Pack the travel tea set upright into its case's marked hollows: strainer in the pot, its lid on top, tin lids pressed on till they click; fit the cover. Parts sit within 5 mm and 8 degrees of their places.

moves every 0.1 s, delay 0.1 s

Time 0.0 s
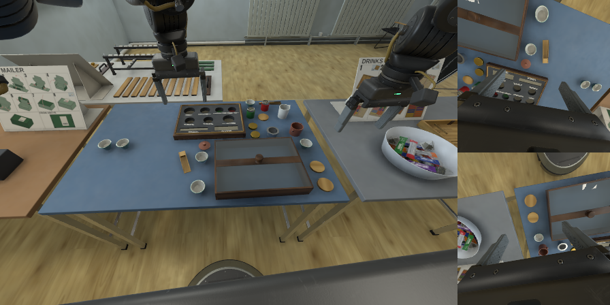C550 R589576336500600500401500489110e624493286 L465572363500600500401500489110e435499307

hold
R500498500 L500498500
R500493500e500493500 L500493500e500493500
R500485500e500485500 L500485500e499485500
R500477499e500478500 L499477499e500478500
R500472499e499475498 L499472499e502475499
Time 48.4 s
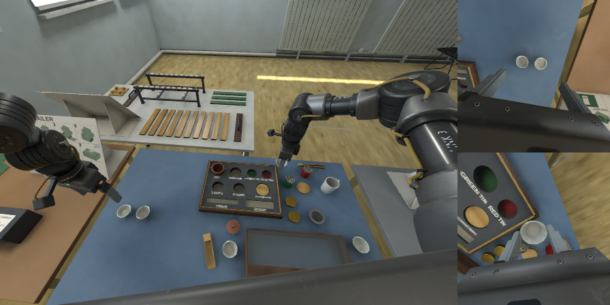C550 R556651362500600500538500592052e597550330 L400620307500600500402500521110e356524274

R449490473
R448492473
R448494473
R449496473e462498509
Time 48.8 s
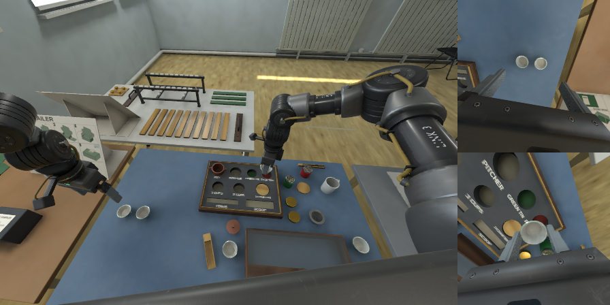C550 R535648351500600500538500592052e586549334 L400620307500600500402500521110e356524274

R450499473
R452503474500500501500
R456507477
R467512483
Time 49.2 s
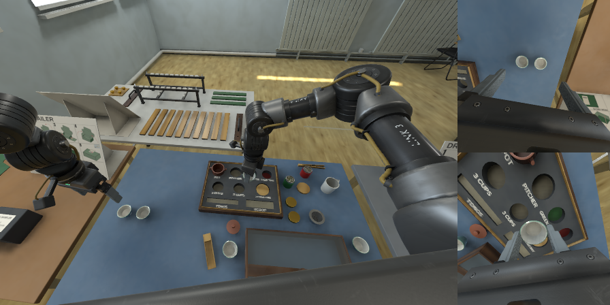C550 R517649341500600500538500592052e570551337 L400620307500600500402500521110e356524274

R478517489
R491517495
R497514498
hold
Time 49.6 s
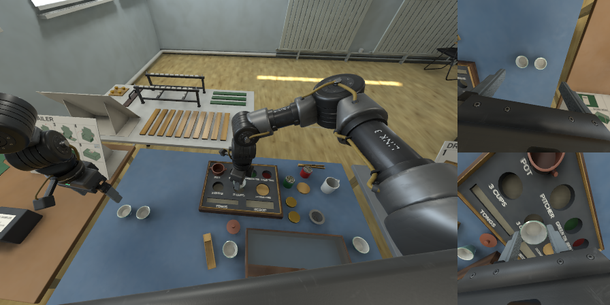C550 R511655338500600500538500592052e564556337 L400620307500600500402500521110e356524274

hold
R500500500
hold
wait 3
R500503500
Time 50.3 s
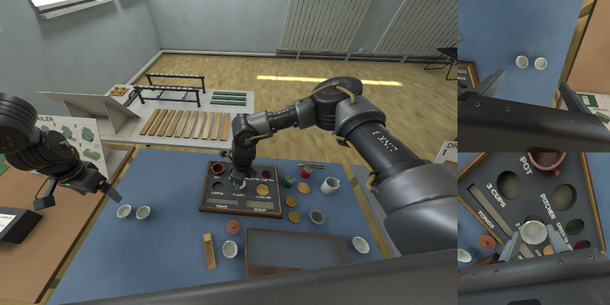C550 R511656338499600500538500592052e564557337 L400620307500600500402500521110e356524274

R500507500
R500513500
R500516500
R500516500
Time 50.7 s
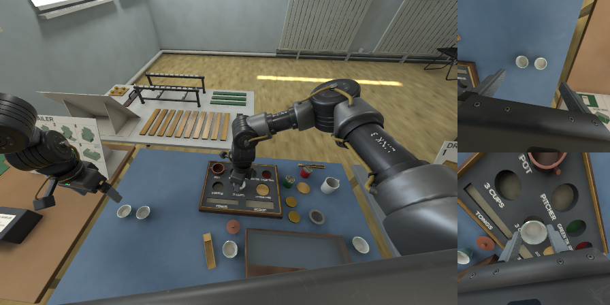C550 R511659338500600500538500592052e564560336 L400620307500600500402500521110e356524274

R501513500
R501509499
R500505500
hold
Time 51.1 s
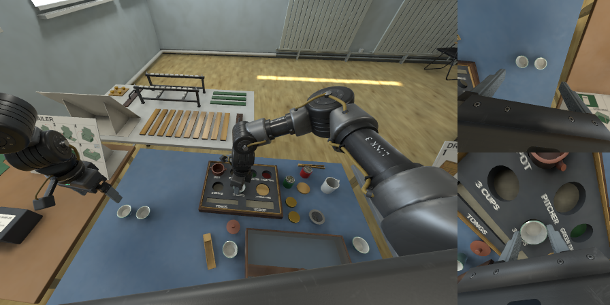C550 R511664338499600500538500592052e563563336 L400620307500600500402500521110e356524274

R500501500
hold
hold
hold
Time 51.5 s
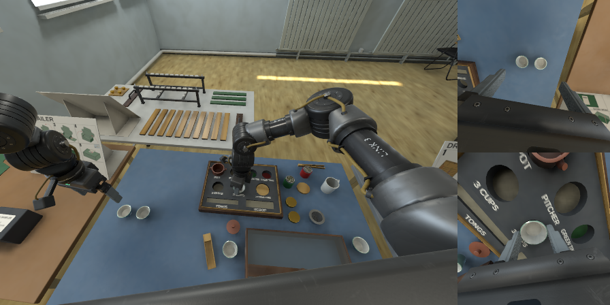C550 R511665338499600500538500592052e563564336 L400620307500600500402500521110e356524274

R500499500500500500510
hold
hold
hold
R500496500
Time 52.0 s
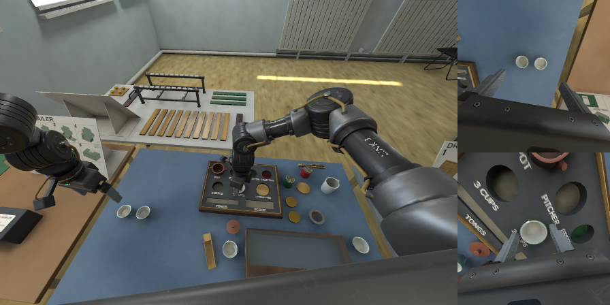C550 R511664338499600500538500592062e563563336 L400620307500600500402500521110e356524274

R500490500
R505482499
R514477497
R527476495500501500506
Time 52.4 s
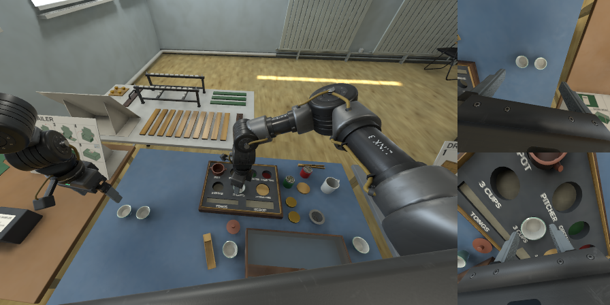C550 R513659338499600500538500592062e566559336 L400620307500600500402500521110e356524274

R541478491e540479498
R552482488500502500500
R556485485
R557489482499502499500
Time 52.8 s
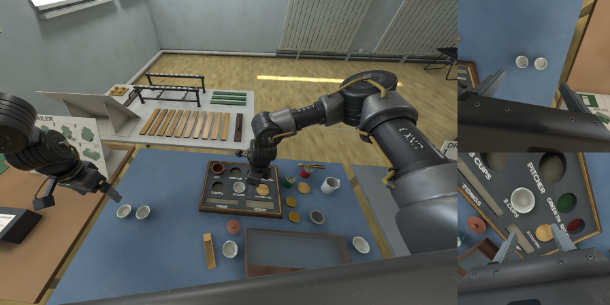C550 R531651334499600501540500592068e585552334 L400620307500600500402500521110e356524274

R556491480
R555493479
R554495477500502500500
R554497475e553496472
